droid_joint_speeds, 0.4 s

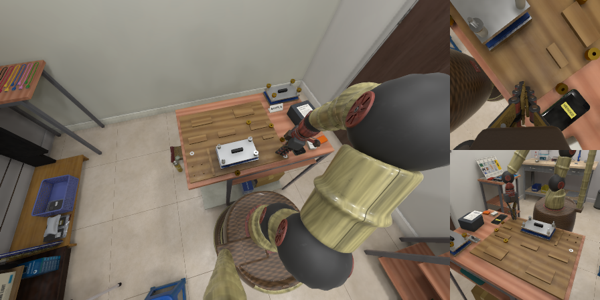R joints 38 -14 44 114 16 38 -109, 352 -187 31, 9 14 -99, 86 -52 0, 0. Torso joints 110. Camera 37 176 763, 46 -10 -88, -21 -98 0

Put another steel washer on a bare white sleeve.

[0.09, 0.01, 0.00, -0.01, 0.01, 0.03, -0.10, 1.00, 0.000]
